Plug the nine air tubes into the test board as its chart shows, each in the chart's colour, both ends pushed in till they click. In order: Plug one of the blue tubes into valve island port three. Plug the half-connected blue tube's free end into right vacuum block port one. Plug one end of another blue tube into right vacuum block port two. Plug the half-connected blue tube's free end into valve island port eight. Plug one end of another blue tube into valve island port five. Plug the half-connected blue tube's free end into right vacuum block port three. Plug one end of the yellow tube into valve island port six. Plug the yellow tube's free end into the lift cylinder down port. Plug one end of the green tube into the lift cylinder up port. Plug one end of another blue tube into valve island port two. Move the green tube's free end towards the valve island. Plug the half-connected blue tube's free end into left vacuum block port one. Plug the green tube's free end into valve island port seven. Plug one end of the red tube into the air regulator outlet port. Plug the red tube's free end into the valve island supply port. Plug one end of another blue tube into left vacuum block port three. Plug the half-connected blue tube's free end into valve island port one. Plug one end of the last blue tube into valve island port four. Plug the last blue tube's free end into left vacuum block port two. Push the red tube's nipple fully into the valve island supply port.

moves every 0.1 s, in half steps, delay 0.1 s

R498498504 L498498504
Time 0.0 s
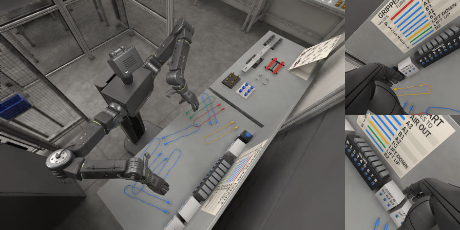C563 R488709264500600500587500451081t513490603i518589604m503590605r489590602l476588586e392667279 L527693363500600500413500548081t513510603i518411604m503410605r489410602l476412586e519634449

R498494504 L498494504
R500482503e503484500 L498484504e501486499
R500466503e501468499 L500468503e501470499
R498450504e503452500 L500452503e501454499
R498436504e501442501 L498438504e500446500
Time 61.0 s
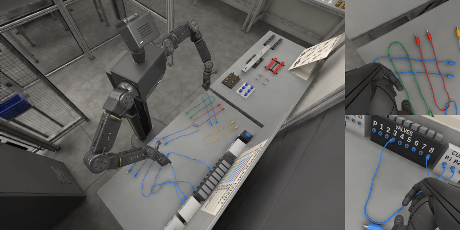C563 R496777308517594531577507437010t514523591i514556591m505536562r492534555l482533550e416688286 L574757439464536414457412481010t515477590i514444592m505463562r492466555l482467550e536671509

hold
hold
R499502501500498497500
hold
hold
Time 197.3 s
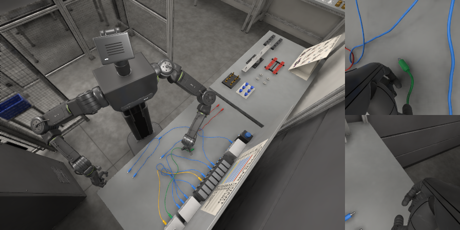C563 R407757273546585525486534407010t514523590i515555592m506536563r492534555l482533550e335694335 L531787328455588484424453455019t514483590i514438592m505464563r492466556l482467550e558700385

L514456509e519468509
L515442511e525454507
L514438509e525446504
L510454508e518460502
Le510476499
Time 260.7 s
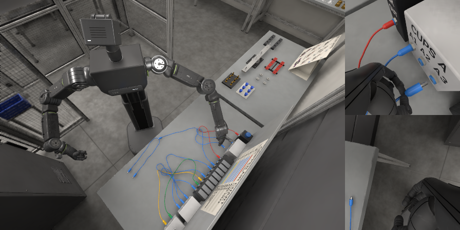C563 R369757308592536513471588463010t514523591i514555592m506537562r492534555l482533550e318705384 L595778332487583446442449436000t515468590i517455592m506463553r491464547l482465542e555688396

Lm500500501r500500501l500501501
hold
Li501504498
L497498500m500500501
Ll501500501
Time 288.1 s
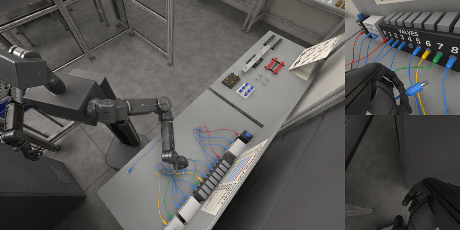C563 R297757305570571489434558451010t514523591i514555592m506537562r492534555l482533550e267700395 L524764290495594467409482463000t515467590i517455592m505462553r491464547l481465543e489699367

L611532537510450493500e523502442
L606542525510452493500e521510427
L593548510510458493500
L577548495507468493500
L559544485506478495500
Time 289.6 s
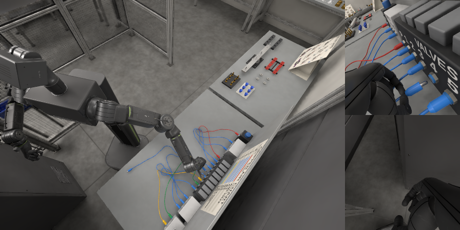C563 R297757305570571489434558451010t514523591i514555592m506537562r492534555l482533550e267700395 L557778293513596477432491427000t515467591i516455592m505462553r491464547l481465543e493704341

L499498499501498501500
L502496496504494504500
L505496493507494507500m500500501
L506496492507494507500
L508498490
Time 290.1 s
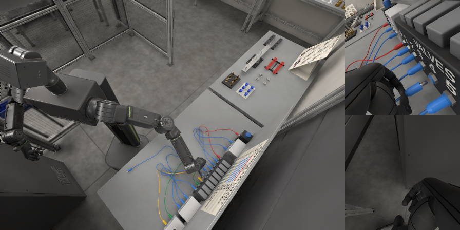C563 R297756305570571489434558451010t514523591i514555592m506537562r492534555l482533550e267700395 L557778292511597478434491426000t515467591i516455592m505462554r491464548l482466544e493704339

L511496488
L513498485
L515498484
L518498481t501494497i501505497
L519498480i501506497m500500499
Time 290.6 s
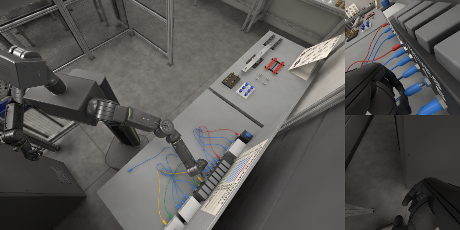C563 R297757306570571489434558451010t514523591i514555592m506537562r492534555l482533550e267700395 L559778290510598481435491424000t514467591i516454592m505462555r491464548l482466544e493704332

L517498480t501493496i501507496m500500498r500500499l500499499
Lt503492496i502509495
Lt505491495
hold
hold
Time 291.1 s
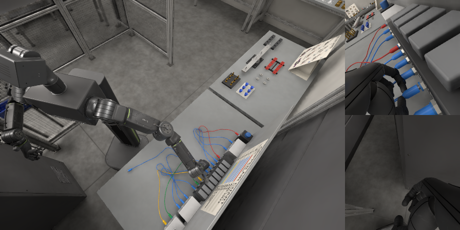C563 R297757306570570489434558451010t514523591i514555592m506537562r492534555l482533550e267700395 L561777289510598481436492424000t510467590i522453593m505462553r491464547l482465543e492704328

L505500490
hold
hold
hold
L499498493t505492496
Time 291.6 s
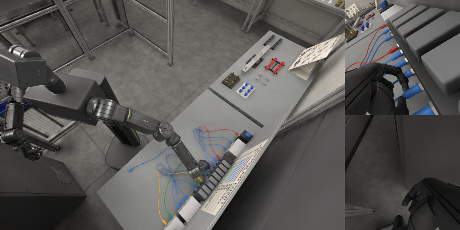C563 R297757306570571489434558451010t514523591i514555592m506537562r492534555l482533550e267700395 L561778289510598481436492424000t511467590i523454593m505462553r491464547l482465543e492704328

L496498496t505497498i494504496m500501503r500500501l500500501
L493498498t504505500i493497498m500500505r500502506l501502504
L490494504t504509501i494492498m500501508r500501504l501503505
L485484511t504510501i497492499r500501503l501502505
L481474517500502500500t501506500i497494499m500500504r500500502l500500503
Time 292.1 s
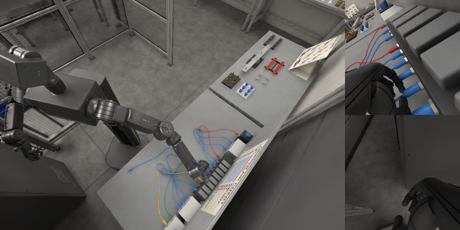C563 R297757305570571489434558451010t514523591i514555592m506537562r492534555l482533550e267700395 L561777288510598481435492424002t514471590i517450592m505463558r492466552l482467546e493704330

L469458523500508500500i498498500l500500502e519470572
L456450523499518499500i499500500r500500502e524452586
L434448522500530497500r500500502l500500501e521448600
L414452518500540497500t500499500e509454605
L399462516499546499500e492476604
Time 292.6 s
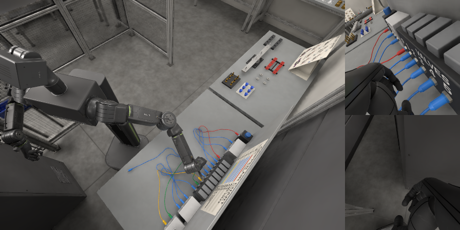C563 R297756305570571489434558451010t514523591i514555592m506537562r492534555l482533550e267700395 L554770292510597480429492430011t515477590i514444591m505463562r492466554l482468550e496698344

L392470512497548497500
L386478509497548497500
L386482506497550497500
L385488504496550498500e462510575
L384492503496550498500e444534575
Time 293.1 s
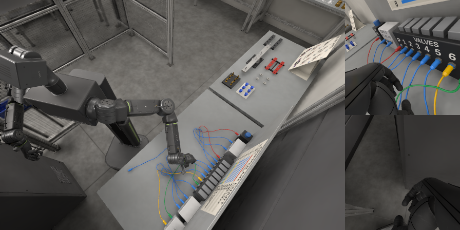C563 R297757305570571489434558451010t514523591i514555592m506537562r492534555l482533550e267700395 L533764294505597477410494456010t515476590i514444591m505463562r492466555l482467550e494694363

L382496501496550498500e427554574
L382498501496552498500e414564569
L384500500496552498500e406564566
L383502498493550498500e398562560
L384504497493550498500e402550553
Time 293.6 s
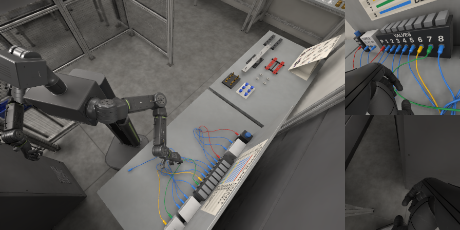C563 R297757305570571489434558451010t514523591i514555592m506537562r492534555l482533550e267700395 L509763295498597474401495491010t515476590i514444591m505463562r492466555l482467550e480703378

L384508497494550500500e406538548
L387510497494550500500e427518542
L388510496494550500500e450500537
L388514496494550500500e472488531
L388516499494550500500e483484526
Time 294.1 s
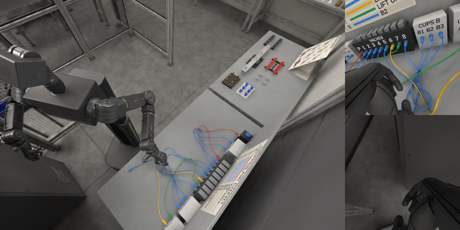C563 R297757306570571489434558451010t514523591i514555592m506537562r492534555l482533550e267700395 L485764294490596473403497526010t515476590i514444591m505463562r492466555l482467550e463710387

L388520499496550501500
L390524497494552503500
L390528497494552503500
L391534496494552503500
L395542498496550504500e509500492
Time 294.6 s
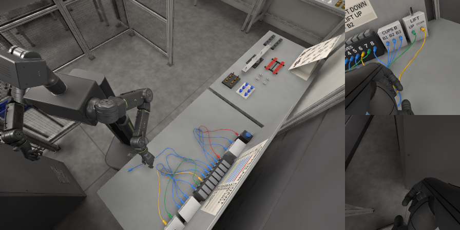C563 R297757306570571489434558451010t514523591i514555592m506537562r492534555l482533550e267700395 L462768294481595475418499558010t515476590i514444591m505463562r492466555l482467550e460708392

L401550498496550504500e518506484
L411562497496550504500
L425570498496548504500
L450556499498536504500
L473532500500520503500
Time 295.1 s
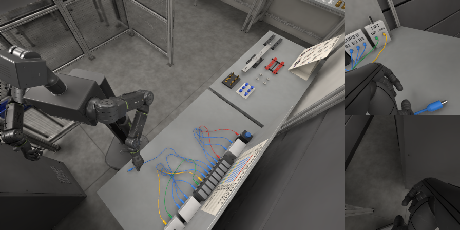C563 R297757306570571489434558451010t514523591i514555592m506537562r492534555l482533550e267700395 L442779293472594480443501582010t515476590i514444591m505463562r492466555l482467550e461710389

hold
hold
L500502500
hold
L499510499
L493526495t500498499i501503499l500500499
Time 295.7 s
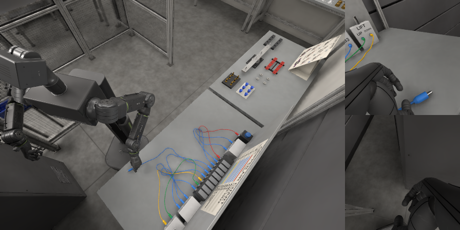C563 R297757306570571489434558451010t514523591i514555592m506537562r492534555l482533550e267700395 L439783293469593482451500587010t515476590i514444591m505463562r492466555l482467550e463711386

L489538494500498500500t500499500i500502500l501500500
L489542494i500501500
L493540495t500496499i500504499m500500499r500500499l500500499
L496534498t500501500i500500501m500500501r500500501l499500500
L500526500t500498499i501503499m500501500r500500499l500500499
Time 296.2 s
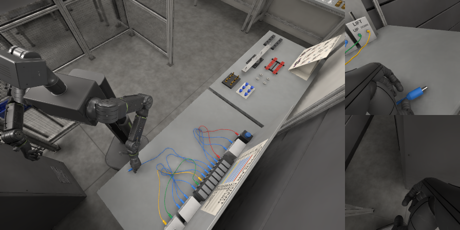C563 R297757305570571489434558451010t514523591i514555592m506537562r492534555l482533550e267700395 L437789292469593482450500587007t515475590i515447591m506463562r492466555l482467550e459715385

Lt500500501i500500501m500500501r500500501l500500501
Lt500499500i500502499l501500500
Lt500496499i500504498m500500498r500500498l500500499
Lt500493498i501508497l501500498
Lm500500497
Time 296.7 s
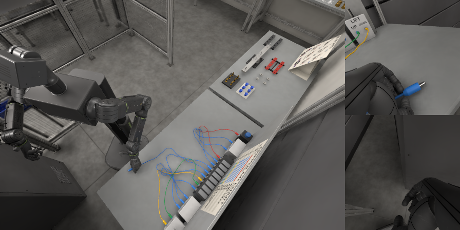C563 R297757306570571489434558451010t514523591i514555592m506537562r492534555l482533550e267700395 L436792292469593482450500587003t515473589i515450590m506463562r492466555l482467550e458717384

L501496499t500495499i501505499m500500497r500500498l501500498
L501482499t500495499i501504499r500500498
L501460499t500496499m500500497r500500498l500500498
L501436499t500498500i500502500r500500498l500500498e528472510
L500418500m500500497r500500498e535464512
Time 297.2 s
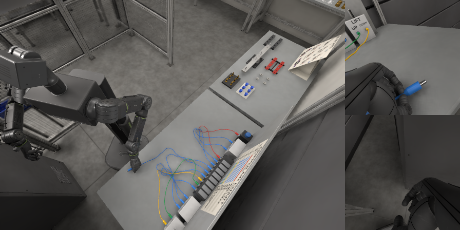C563 R297757305570571489434558451010t514523591i514555592m506537562r492534555l482533550e267700395 L437790292469593482450500586000t515468589i516455590m506463557r492466552l483467547e458716385

L501408501r500500498l500499499
L500420500t500496499i500504499m500499498r500499498l500499499
L500448500t500495498l500499499
Lt500494498i501505498m500499499l500499499
Lt500495498r500499499l500499499
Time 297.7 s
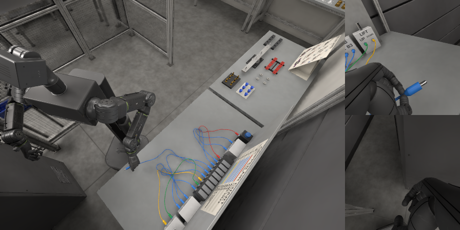C563 R297757306570571489434558451010t514523591i514555592m506537562r492534555l482533550e267700395 L437774292469593482450500586000t515468590i516455591m506463554r492465549l482466544e464709387

Lt500497499i500503499
hold
Lm500500501
hold
L501502499r499500501l500500501
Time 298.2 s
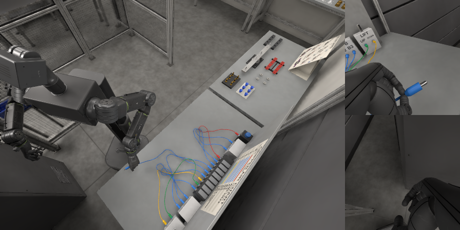C563 R297757305570571489434558451010t514523591i514555592m506537562r492534555l482533550e267700395 L436773292469593482450500586000t515468590i516455591m506462554r492465548l482465543e465709387

L504502499
hold
hold
L501500499
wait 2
L530474500503484500500
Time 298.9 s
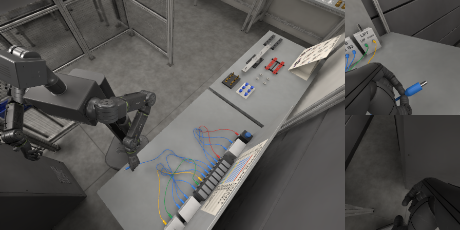C563 R297757305570571489434558451010t514523591i514555592m506537562r492534555l482533550e267700395 L437773292469593482450500586000t515468590i516455591m506462554r491465549l482465544e465709387

L559450503503470500500
L592440506503458500500
L609448507503454500500t500495498i501504498e503470521
L621464506504452499500t500495497i501505497m500500499r500500499l500500499e508476515
L626476505504452499500t500494497i501506497r500499498e494492511
